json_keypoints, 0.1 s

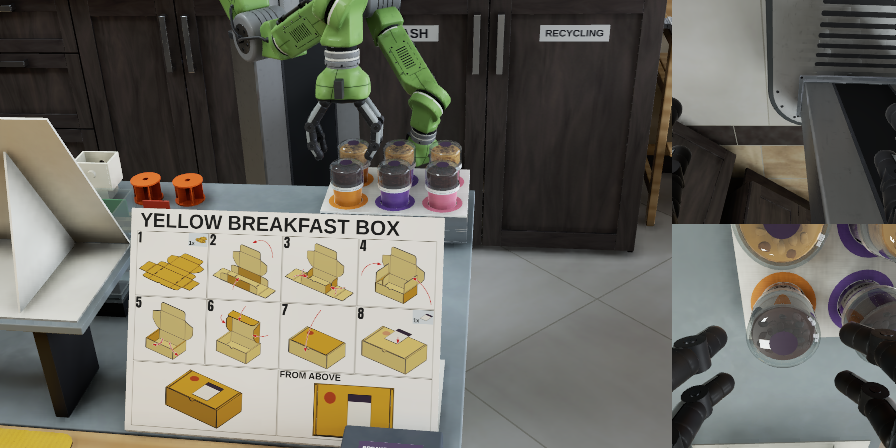R 410 -222 944, 10 -9 -99, 69 73 1, 72, tips 18 -44 146, 18 44 146, -18 44 146, -18 -44 147. L 77 189 598, -25 0 -97, 0 -100 0, 126, tips 18 74 147, 18 -74 147, -18 -74 147, -18 74 147. Base. Camera 1596 -1004 1604, -73 47 -50, 56 83 -5
{"right": {"points": [397.4, -212.1, 1062.7, 378.3, -255.9, 943.4, 441.3, -189.0, 944.1], "thumb": [18.1, -44.0, 146.0], "index": [18.4, 43.8, 146.2], "middle": [-18.4, 43.6, 146.0], "ring": [-18.4, -44.1, 146.7]}, "left": {"points": [106.7, 189.1, 714.6, 76.8, 116.0, 598.5, 76.3, 262.1, 598.5], "thumb": [18.4, 74.0, 146.6], "index": [18.4, -74.1, 146.5], "middle": [-18.4, -74.1, 146.5], "ring": [-18.4, 74.1, 146.5]}, "base": [0.0, 0.0, 0.000]}

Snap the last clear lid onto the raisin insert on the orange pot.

{"right": {"points": [397.8, -212.0, 1083.9, 378.4, -256.1, 964.8, 441.5, -189.0, 965.3], "thumb": [18.1, -44.2, 146.0], "index": [18.4, 44.5, 146.0], "middle": [-18.4, 44.4, 146.0], "ring": [-18.4, -44.1, 146.4]}, "left": {"points": [106.6, 189.1, 714.6, 76.7, 116.0, 598.4, 76.2, 262.1, 598.5]}, "base": [0.0, 0.0, -0.001]}
